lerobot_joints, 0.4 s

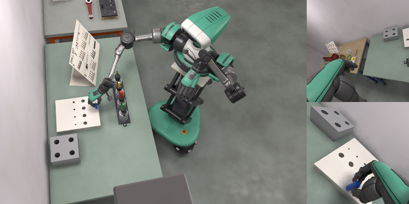R joints 94 46 -106 70 -120 58 -109, 649 -355 93, -1 -1 -100, 85 -53 0, 12, tips 15 32 124, 24 58 126, 6 59 125, -10 41 60, -22 40 55. L joints 120 38 -59 92 82 -114 50, 438 153 539, 0 0 -100, -100 0 0, 96, tips 15 12 123, 21 -106 124, 4 -106 125, -13 -107 122, -28 -104 102. Torso joints 315. Base. Camera 1301 485 1834, -45 -27 -85, -61 79 8
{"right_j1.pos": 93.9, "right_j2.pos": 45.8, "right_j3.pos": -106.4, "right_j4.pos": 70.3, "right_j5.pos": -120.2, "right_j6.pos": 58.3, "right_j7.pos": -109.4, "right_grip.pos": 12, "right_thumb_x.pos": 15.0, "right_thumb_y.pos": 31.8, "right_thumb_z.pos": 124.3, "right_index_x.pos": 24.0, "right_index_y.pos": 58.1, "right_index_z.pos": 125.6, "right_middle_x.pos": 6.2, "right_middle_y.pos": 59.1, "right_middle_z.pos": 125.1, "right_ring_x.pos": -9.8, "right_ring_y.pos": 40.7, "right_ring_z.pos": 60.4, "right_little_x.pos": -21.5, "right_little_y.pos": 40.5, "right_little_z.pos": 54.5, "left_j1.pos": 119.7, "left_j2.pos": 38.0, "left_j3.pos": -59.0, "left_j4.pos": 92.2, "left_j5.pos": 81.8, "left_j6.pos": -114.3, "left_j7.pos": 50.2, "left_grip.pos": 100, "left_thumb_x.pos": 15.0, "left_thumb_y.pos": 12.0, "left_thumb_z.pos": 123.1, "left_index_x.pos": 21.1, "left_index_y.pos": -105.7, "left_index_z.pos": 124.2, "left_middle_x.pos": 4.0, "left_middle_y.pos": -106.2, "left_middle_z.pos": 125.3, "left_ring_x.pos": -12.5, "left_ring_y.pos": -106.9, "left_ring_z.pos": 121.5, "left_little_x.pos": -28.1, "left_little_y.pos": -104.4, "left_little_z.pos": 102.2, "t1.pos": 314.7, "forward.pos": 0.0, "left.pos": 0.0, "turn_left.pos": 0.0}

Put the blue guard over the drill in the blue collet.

{"right_j1.pos": 100.8, "right_j2.pos": 55.7, "right_j3.pos": -105.2, "right_j4.pos": 86.2, "right_j5.pos": -121.0, "right_j6.pos": 67.4, "right_j7.pos": -107.0, "right_grip.pos": 0, "right_thumb_x.pos": 15.9, "right_thumb_y.pos": 38.9, "right_thumb_z.pos": 122.4, "right_index_x.pos": 23.0, "right_index_y.pos": 53.1, "right_index_z.pos": 124.5, "right_middle_x.pos": 6.2, "right_middle_y.pos": 56.1, "right_middle_z.pos": 124.1, "right_ring_x.pos": -9.8, "right_ring_y.pos": 41.2, "right_ring_z.pos": 59.0, "right_little_x.pos": -21.4, "right_little_y.pos": 40.5, "right_little_z.pos": 54.2, "left_j1.pos": 119.7, "left_j2.pos": 37.9, "left_j3.pos": -59.0, "left_j4.pos": 92.2, "left_j5.pos": 81.8, "left_j6.pos": -114.3, "left_j7.pos": 50.2, "left_grip.pos": 100, "left_thumb_x.pos": 15.0, "left_thumb_y.pos": 12.0, "left_thumb_z.pos": 123.1, "left_index_x.pos": 21.1, "left_index_y.pos": -105.7, "left_index_z.pos": 124.2, "left_middle_x.pos": 4.0, "left_middle_y.pos": -106.2, "left_middle_z.pos": 125.3, "left_ring_x.pos": -12.5, "left_ring_y.pos": -106.9, "left_ring_z.pos": 121.5, "left_little_x.pos": -28.1, "left_little_y.pos": -104.4, "left_little_z.pos": 102.2, "t1.pos": 314.7, "forward.pos": 0.1, "left.pos": -0.1, "turn_left.pos": 0.0}
